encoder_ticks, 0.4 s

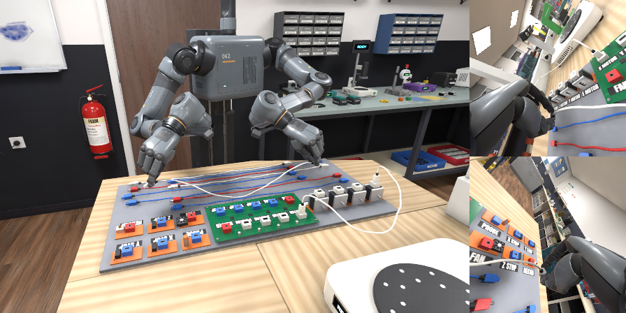R joints -12 33 1 125 -20 -95 45, 412 -498 109, -12 -42 -90, 66 -71 25, 1, tips 15 34 123, 24 58 125, 6 45 63, -13 42 56. L joints 67 14 -81 88 16 -106 83, 576 -53 103, 19 44 -88, -97 -8 -25, 1, tips 14 -34 123, 24 -58 124, 6 -45 63, -14 -42 56. Torso joints 690. Base. Camera 1033 -676 444, -74 53 -41, 58 81 -1
1909,2428,2064,3473,1824,963,2562,1,15,34,123,24,58,125,6,45,63,-13,42,56,2808,2210,1130,3053,2227,839,2988,1,14,-34,123,24,-58,124,6,-45,63,-14,-42,56,690,0,0,2048

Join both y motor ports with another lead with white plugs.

2014,2354,2074,3476,1839,880,2643,0,19,45,120,23,46,120,6,45,63,-13,42,57,2788,2275,1224,3093,2257,882,3040,0,17,-43,120,23,-48,121,6,-45,63,-13,-42,56,689,0,0,2048
